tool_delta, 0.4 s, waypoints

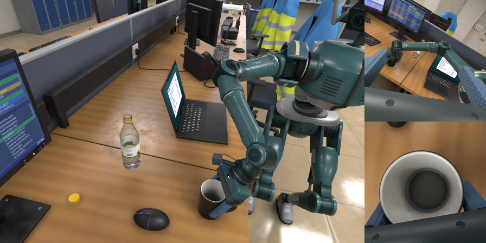R 126 561 385, -50 86 -6, -12 0 99, 77. L 688 151 501, -100 7 -2, -4 -24 97, 110. Camera 608, 4 58 81, 100 -7 0

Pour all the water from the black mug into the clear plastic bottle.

R516501475500500500490 L500500500
